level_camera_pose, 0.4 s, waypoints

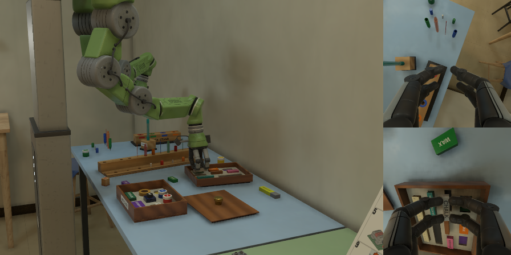R 37 539 1673, 11 98 -14, -25 17 95, 8, tips 18 -14 130, 18 10 130, -18 11 130, -18 -13 130. L -290 400 2233, -27 95 -16, -66 -6 75, 11, tips 18 13 147, 18 -14 147, -18 -26 147, -18 28 147. Base. Camera 572, 0 21 98, 100 -1 0
R509635668511598486475517595008t500500500i500500500m500500500r500500500 L428600808473595484434494575011t500500500i500500500m500500500r500500500 B500500500

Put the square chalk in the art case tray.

R509638668512598486474516595000t500503499i500492496m500492496r500510494 Lt500499500r500499501
